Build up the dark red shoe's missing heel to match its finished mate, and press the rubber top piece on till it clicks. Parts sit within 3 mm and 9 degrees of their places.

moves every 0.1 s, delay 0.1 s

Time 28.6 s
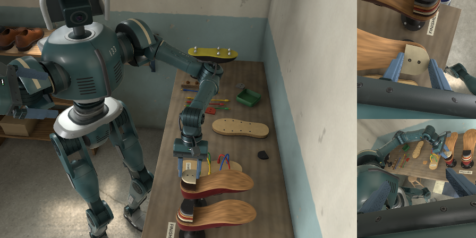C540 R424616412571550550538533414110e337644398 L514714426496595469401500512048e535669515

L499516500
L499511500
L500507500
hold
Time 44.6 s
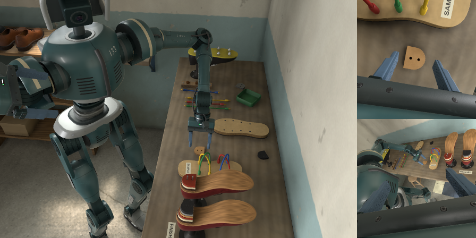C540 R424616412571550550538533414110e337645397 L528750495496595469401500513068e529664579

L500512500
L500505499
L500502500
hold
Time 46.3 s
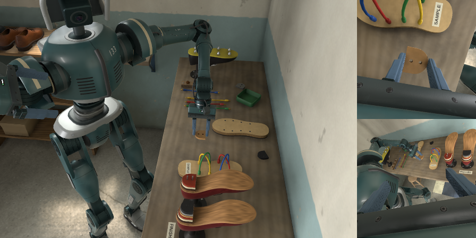C540 R424616412571550550538533414110e337645397 L528727495497595470401501513043e528655584

L493468449504498487500
L492474443503498486500
L490479439501498493500
L487483438498499501500
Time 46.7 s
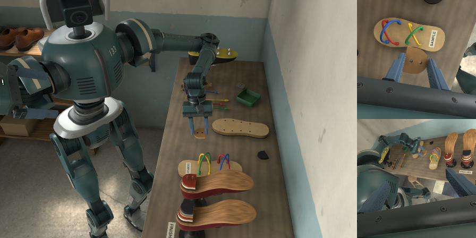C540 R424616412571550550538533414110e337645397 L525712476513596475402516511043e537665562

L485487438495501509500
L483490438495502513500
L485494443496501512500
L488498450497501507500
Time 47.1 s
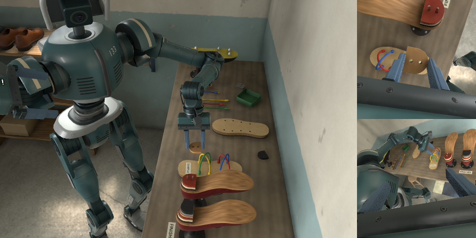C540 R424616412571550550538533413110e337645397 L519706450504596471401507510043e539670535

L492504467498501503500
L496507482499500501500
L499506493
hold
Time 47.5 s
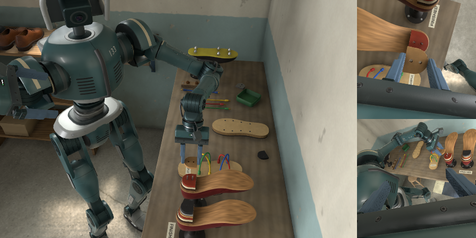C540 R424616412571550550538533414110e337645397 L515706434497595469401500511043e536672522

hold
hold
L500500496
L499501490
L498503484501500501500
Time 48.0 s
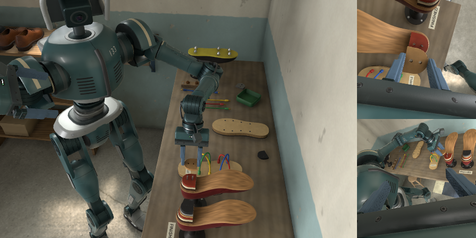C540 R424616412571550550538533414110e337645398 L515707433497595469401500511043e536672521

L498505482
L498506486
L499506493
L500506498
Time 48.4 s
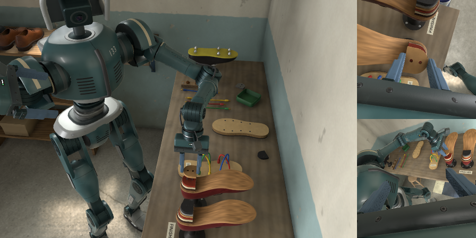C540 R424617412571550550538533414110e337645398 L515709427496595470401499511043e534673515

L500507500
L500508500500501500500
L500509500
L500510500
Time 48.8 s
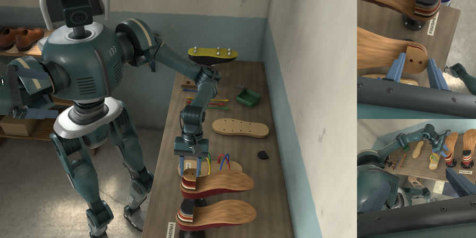C540 R424616412571550550538533414110e337645398 L515712426496595470401499511043e533674515

L500512500
L500510500
L500507500
hold
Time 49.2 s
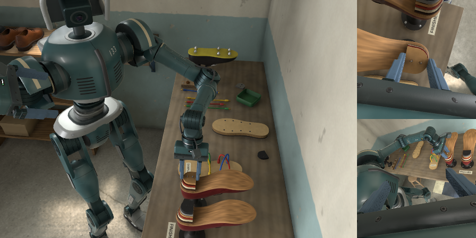C540 R424616412571550550538533414110e337645398 L515716426496595470401499512043e532676515

hold
hold
L500501501500500500526
hold
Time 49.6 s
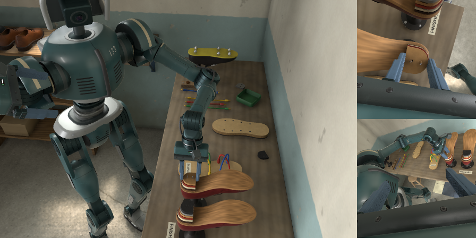C540 R424616412571550550538533414110e337644398 L515717426496595470401499512044e532676515

hold
hold
hold
hold
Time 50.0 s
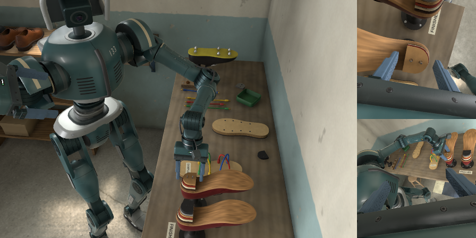C540 R424616412571550550538533414110e337645398 L515717426496595470401499512069e532676515

L500495499
L500487499
L503478507501498501500
L509473522502494502500
L516476538502489502500
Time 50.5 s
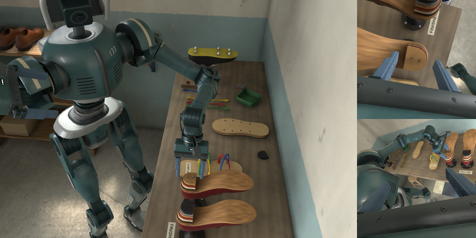C540 R424616412571550550538533414110e337645398 L515712427496595470401499511069e533674515

L520488550503486502500
L523499557504483502500
L524503559505481502500
L525506560505480501500
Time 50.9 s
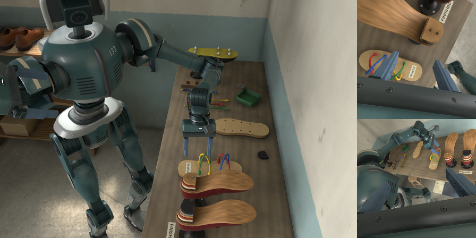C540 R424616412571550550538533414110e337645398 L523706446499596473400496491069e538671533

L525507560504479499500
L526508560503477498500
L525508559503476497500
L526509560503475497500
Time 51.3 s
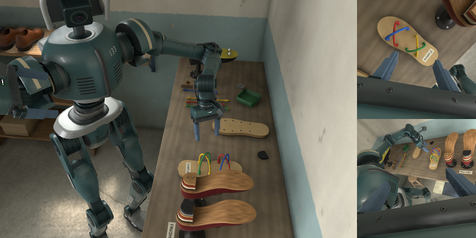C540 R424616412571550550538533414110e337645398 L533708472507597479408498461069e538667557

L525510560502475496500
L525510559501474496500
L525510560500473496500
L525510559500474497500
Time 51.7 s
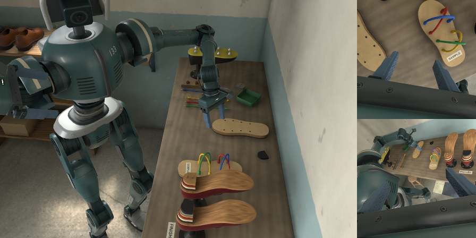C540 R424616412571550550538533414110e337645398 L544712497519597486429504430069e531657579

L524511560500473497500
L524511559499473498500
L524512560499473500500e477470521
L523512559499474501500
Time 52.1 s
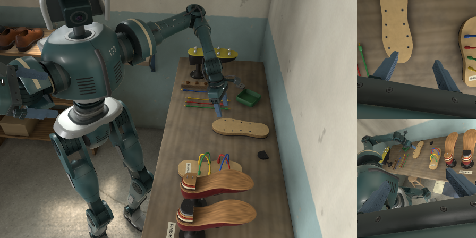C540 R424616412571550550538533414110e337645398 L554717522527596494462505408069e521640594

L522512559499473502500
L521513559499474502500
L522513560500474502500
L522513560501474502500
